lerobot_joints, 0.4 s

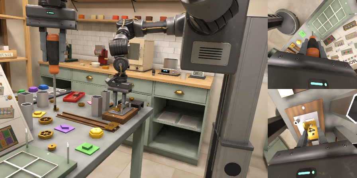R joints 86 6 -114 108 -68 -12 -68, 404 -60 62, 0 0 -100, 98 -20 0, 34. L joints 134 51 -129 113 -78 22 77, 460 400 329, 0 0 -100, 93 37 0, 29. Torso joints 876. Base. Camera 149 869 388, 19 -95 -24, -97 -21 7
{"right_j1.pos": 85.5, "right_j2.pos": 5.8, "right_j3.pos": -114.2, "right_j4.pos": 107.9, "right_j5.pos": -67.7, "right_j6.pos": -11.6, "right_j7.pos": -67.7, "right_grip.pos": 31, "left_j1.pos": 133.6, "left_j2.pos": 51.4, "left_j3.pos": -128.8, "left_j4.pos": 113.3, "left_j5.pos": -77.7, "left_j6.pos": 22.4, "left_j7.pos": 76.8, "left_grip.pos": 26, "t1.pos": 876.1, "forward.pos": 0.0, "left.pos": 0.0, "turn_left.pos": 0.0}

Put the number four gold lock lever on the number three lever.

{"right_j1.pos": 85.4, "right_j2.pos": 5.8, "right_j3.pos": -114.3, "right_j4.pos": 107.7, "right_j5.pos": -67.6, "right_j6.pos": -11.7, "right_j7.pos": -67.8, "right_grip.pos": 44, "left_j1.pos": 133.7, "left_j2.pos": 51.4, "left_j3.pos": -128.7, "left_j4.pos": 113.3, "left_j5.pos": -77.8, "left_j6.pos": 22.5, "left_j7.pos": 76.8, "left_grip.pos": 0, "t1.pos": 876.0, "forward.pos": 0.0, "left.pos": 0.0, "turn_left.pos": 0.0}
